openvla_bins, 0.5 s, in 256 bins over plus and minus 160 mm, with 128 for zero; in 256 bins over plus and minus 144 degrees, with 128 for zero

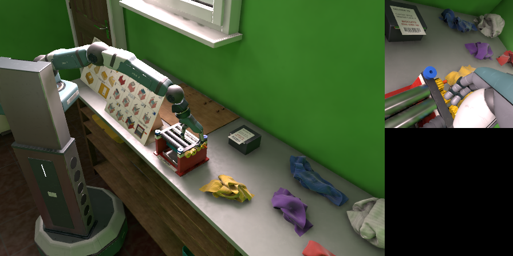R -8 53 1405, -21 72 66, 89 42 -17, 55, tips 14 12 124, 21 82 126, 4 82 125. Base. Camera 1890, 2 -80 -59

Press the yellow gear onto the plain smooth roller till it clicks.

130 131 127 128 128 128 148 128 128 128 128 129 129 128 128 128 128 128 128
